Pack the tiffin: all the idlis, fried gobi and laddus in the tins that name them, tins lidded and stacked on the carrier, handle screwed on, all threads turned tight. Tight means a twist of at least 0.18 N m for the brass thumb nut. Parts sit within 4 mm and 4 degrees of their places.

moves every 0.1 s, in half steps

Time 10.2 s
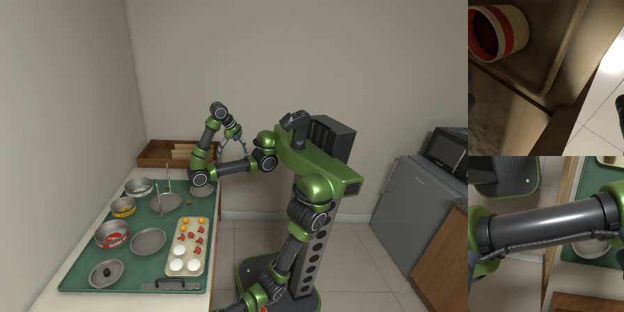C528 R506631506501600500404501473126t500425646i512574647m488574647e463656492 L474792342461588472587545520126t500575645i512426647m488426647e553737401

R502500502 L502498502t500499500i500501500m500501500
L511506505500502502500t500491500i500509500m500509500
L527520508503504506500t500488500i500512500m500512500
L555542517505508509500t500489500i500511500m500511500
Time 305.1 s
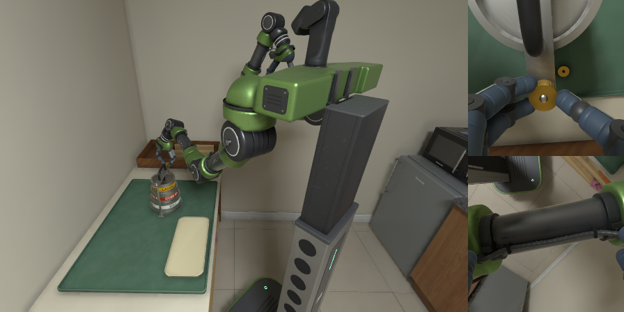C528 R555542502501600499429501570126t500425646i512574647m488574647e522567532 L414660526500600500402500521016t500517644i512484647m488484646e478623452

L501496496
hold
hold
hold
Lt500476489i500521491m500519492
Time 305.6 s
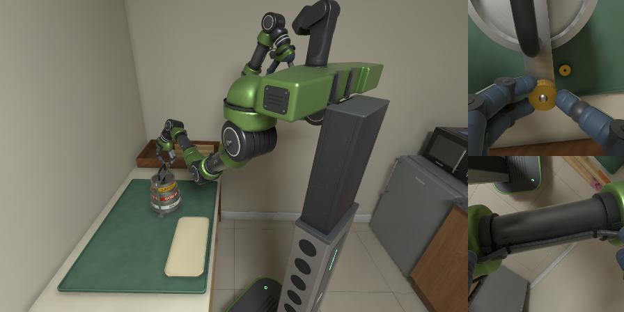C528 R555542502501600499429501570126t500425646i512574647m488574647e522567532 L414660526501600500403501524016t500516644i512483647m488483646e478624451

Lt500489496i500510497m500509497
Lt500501500i500500501m500499500
Lt500502500i500499500m500498500
Lt500503500i500498500m500497500
Lt500503500i500497499m500497500
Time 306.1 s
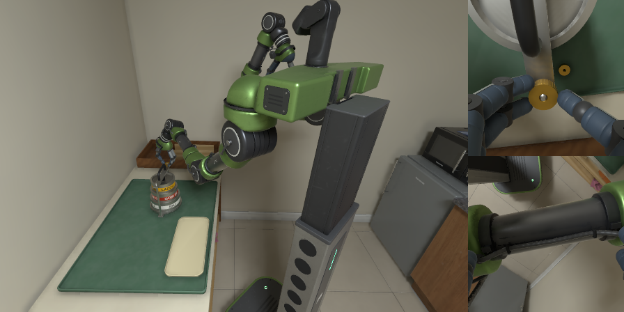C528 R555542502501600500429501570126t500425646i512574647m488574647e522567532 L413659526500600500403500524022t500520645i512480647m488480647e478624451

Lt500505500i500495499m500496500
hold
Li500497500
Li500499500
Lt500501501
L502498498500494500500
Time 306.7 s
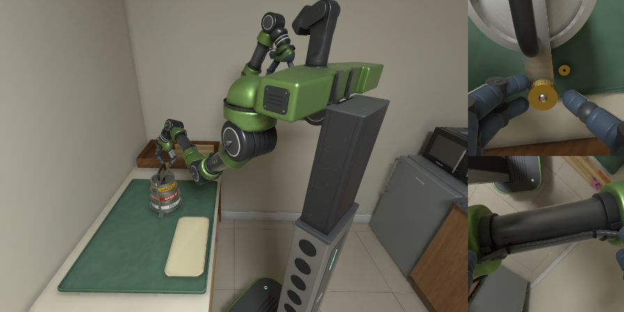C528 R555542502501600499429501570126t500425646i512574647m488574647e522567532 L413659526500600500403500524031t500524645i512476647m488477647e478624451

L502498498500482500500
L502498498500452500500
L504498497500414500500
L503498496498384500500
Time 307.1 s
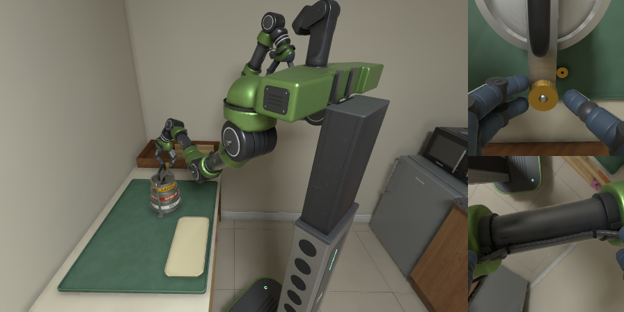C528 R555542502501600500429501570126t500425646i512574647m488574647e522567532 L413660526501600500400501506031t500525646i512476647m488477647e477622453

L502498498498366500500
L501496496498362502500
L499496496498364502500
L501494494498386502500
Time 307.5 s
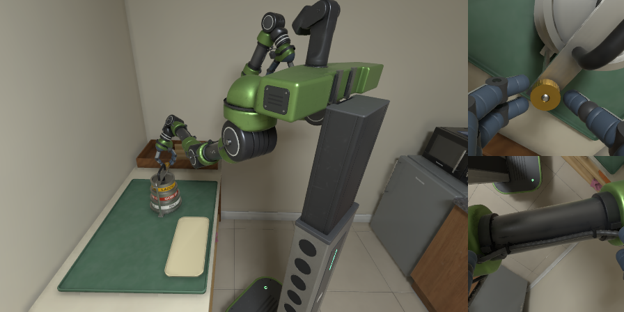C528 R555542502501600500429501570126t500425646i512574647m488574647e522567532 L414660526501600501420501440031t500525646i512476647m488477647e474608462

L501494492498422502500
hold
hold
hold
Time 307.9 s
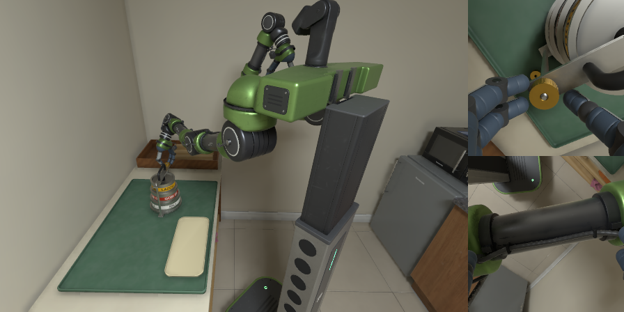C528 R555542502501600500429501570126t500425646i512574647m488574647e522567532 L414660525500600500444500417031t500525646i512476647m488477647e470598466

hold
hold
hold
L503498496
hold
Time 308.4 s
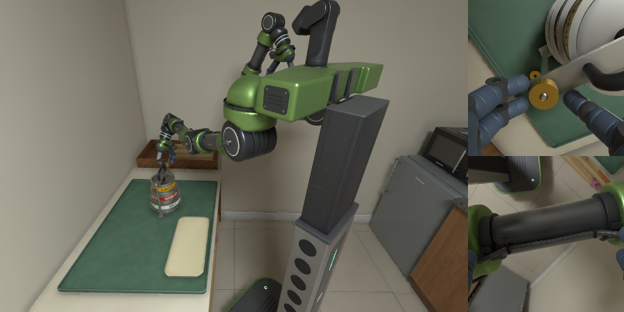C528 R555542502501600499429501570126t500425646i512574647m488574647e522567532 L414660525500600500444500417031t500525646i512476647m488477647e470598467

hold
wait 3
L503498494
hold
hold
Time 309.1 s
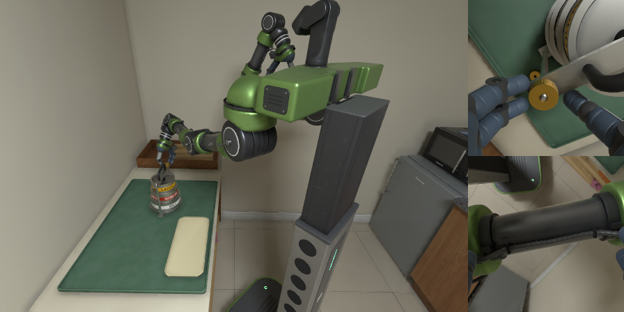C528 R555542502501600499429501570126t500425646i512574647m488574647e522567532 L414660525500600500444500417031t500525646i512476647m488477647e470598466

hold
hold
L503498496t500494500i500505500m500505500
hold
Lt500494500i500505500m500505500
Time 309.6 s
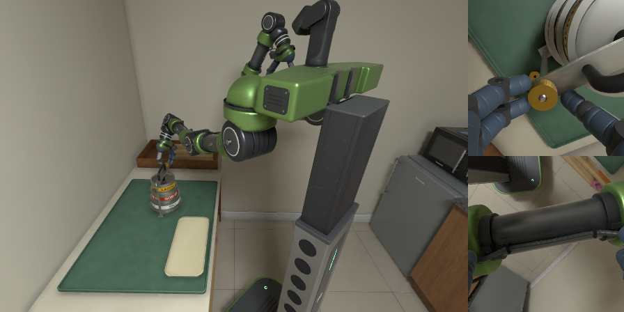C528 R555542502501600500429501570126t500425646i512574647m488574647e522567532 L414660525500600500444500417025t500521646i512479647m488480647e470598466

Lt500494500i500505500m500506500
Lt500494500i500505500m500501500
Lt500498499i500501499m500502499
Lt500488495i500508497m500510496
Lt500479489i500516493m500519493
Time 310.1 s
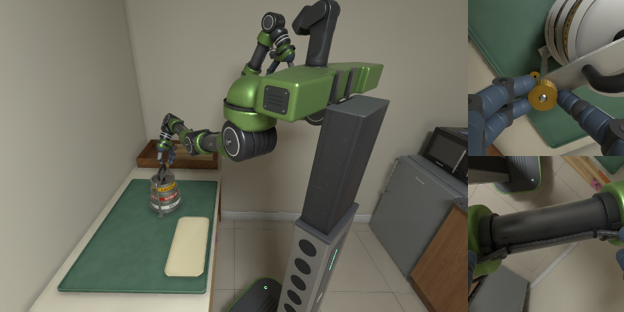C528 R555542502501600500429501570126t500425646i512574647m488574647e522567532 L414660525500600500444500417020t500518646i512481647m488481647e470598466

Lt500472485i500522491m500524490
hold
L503496496500512500500i500522491
L503496496500534500500
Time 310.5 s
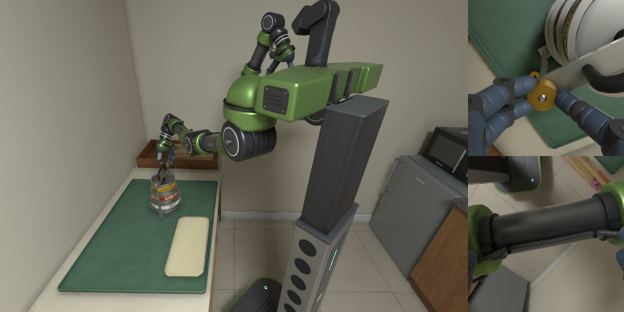C528 R555542502501600499429501570126t500425646i512574647m488574647e522567532 L414660525500600500443500418016t500516645i512483646m488482646e470599466

L503496496500544500500
L503496496500536502500
hold
hold
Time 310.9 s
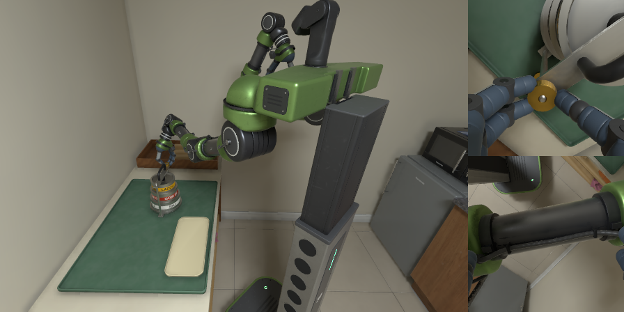C528 R555542502501600499429501570126t500425646i512574647m488574647e522567532 L414660525500600500430500428016t500516645i512483646m488483646e473606463

hold
hold
hold
L503496496500518500500
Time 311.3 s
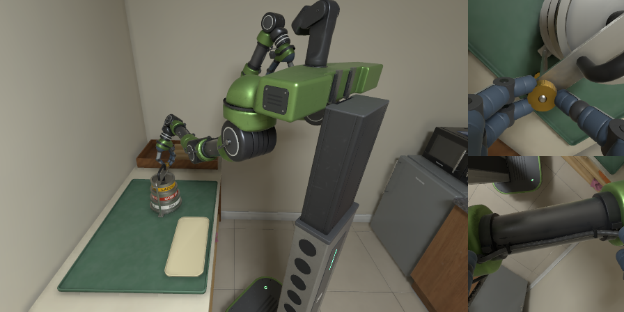C528 R555542502501600499429501570126t500425646i512574647m488574647e522567532 L414660525500600500428500430016t500516645i512483646m488483646e473606463

L503496496500530500500
L503496496498530500500
hold
hold
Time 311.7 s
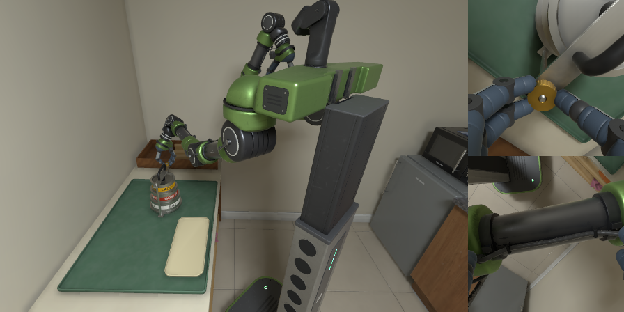C528 R555542502501600499429501570126t500425646i512574647m488574647e522567532 L414660525500600500420500440016t500516645i512483646m488483646e474609462

L503496496500506500500
hold
hold
hold
hold
